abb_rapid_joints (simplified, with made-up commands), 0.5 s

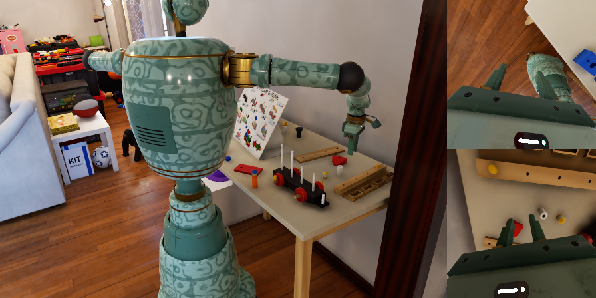R joints 85 75 -111 83 -108 70 -95, 408 -525 95, 0 1 -100, -99 11 0, 32. L joints 80 86 -93 130 105 -92 73, 318 373 181, 0 0 -100, 1 -100 0, 62. Torso joints 376. Base. Camera -892 -757 711, 76 49 -43, 52 -85 -6
T_ROB_R: MoveAbsJ [85.5,74.9,-110.6,83.4,-108.2,70.5,-94.5], v10, fine, tool0;
T_ROB_R: g_MoveTo 31.5;
T_ROB_L: MoveAbsJ [80.4,86.0,-93.2,129.7,104.8,-91.9,73.0], v10, fine, tool0;
T_ROB_L: g_MoveTo 61.8;
Set_torso [375.5];
Set_base [0.0,0.0,0.0];

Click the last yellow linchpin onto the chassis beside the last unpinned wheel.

T_ROB_R: MoveAbsJ [80.5,67.9,-110.0,55.4,-93.4,69.7,-72.0], v300, fine, tool0;
T_ROB_L: MoveAbsJ [80.5,86.0,-93.1,129.8,105.0,-92.1,73.1], v10, fine, tool0;
Set_torso [374.7];
Set_base [0.1,0.1,0.0];
